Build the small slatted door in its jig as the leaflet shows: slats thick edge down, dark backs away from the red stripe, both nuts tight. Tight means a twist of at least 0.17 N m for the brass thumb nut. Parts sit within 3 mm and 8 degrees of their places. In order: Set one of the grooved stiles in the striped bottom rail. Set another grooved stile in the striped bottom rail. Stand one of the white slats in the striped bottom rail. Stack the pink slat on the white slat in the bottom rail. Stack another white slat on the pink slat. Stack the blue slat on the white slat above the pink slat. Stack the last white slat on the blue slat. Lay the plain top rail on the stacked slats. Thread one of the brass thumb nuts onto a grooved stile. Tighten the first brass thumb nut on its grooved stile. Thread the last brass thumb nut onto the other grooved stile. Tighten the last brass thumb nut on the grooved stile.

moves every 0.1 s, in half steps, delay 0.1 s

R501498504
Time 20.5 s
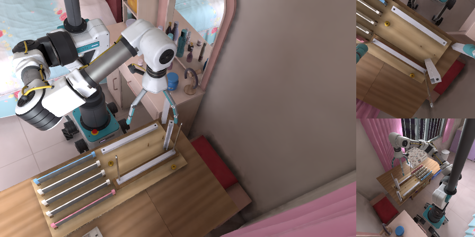C556 R501686378500600500581500559175t500404700i583548700m417548700e424653351

R501496504t500506500i495497500m505497500
R501492504t500512500i490494500m510494500e494488501
R501490504t500511500i490494500m510494500e493484504
Rt500511500i491495500m509495500
Rt500511500i490495500m510495500
Rt500511500i491495500m509495500
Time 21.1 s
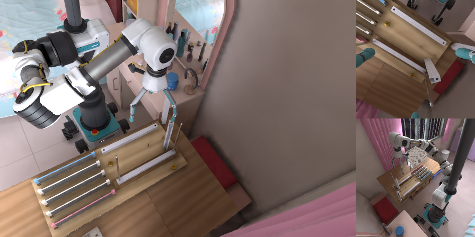C556 R501685378500600500581500559150t500419700i571541700m429541700e423651351

Rt500511500i491495500m509495500
Rt500511500i491494500m509494500
Rt500511500i491494500m509494500
Rt500511500i490494500m510494500
Rt500511500i490495500m510495500
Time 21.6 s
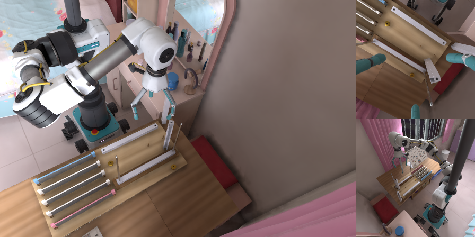C556 R501684378500600500581500559113t500438700i555531700m445531700e423650351

R499496506t500511500i490495500m510495500
Rt500512500i490494500m510494500
Rt500512500i490494500m510494500
R501498504t500512500i490494500m510494500
Rt500512500i489494500m511494500
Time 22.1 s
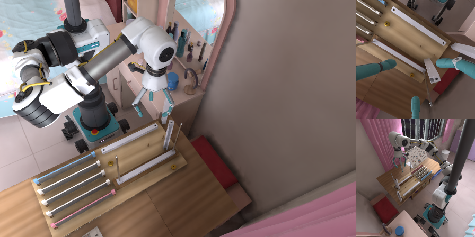C556 R501684379500600500581500559075t500458700i539522700m461522700e423650351

Rt500506500i489494500m511494500
Rt500506500i495497500m505497500
R501496504t500503499i497498499m503498499
R499490504t500515496i484491495m516491495e502500500
R499478506t500503499i496498499m504498499e503494504
